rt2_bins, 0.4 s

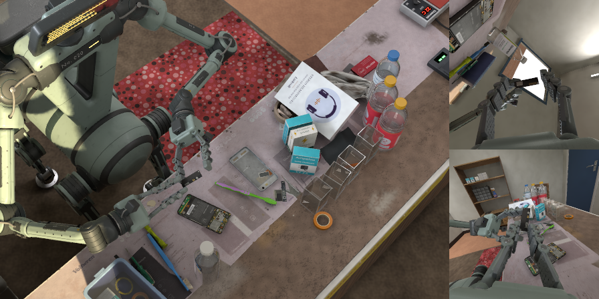R 590 -76 161, 14 99 -9, 89 -16 -42, 18. L 581 -6 145, 82 -56 12, 39 70 59, 71. Camera 1189 -553 1666, -34 37 -86, 71 71 2

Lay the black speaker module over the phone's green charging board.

0 128 128 128 128 128 128 220 131 126 130 126 127 128 99
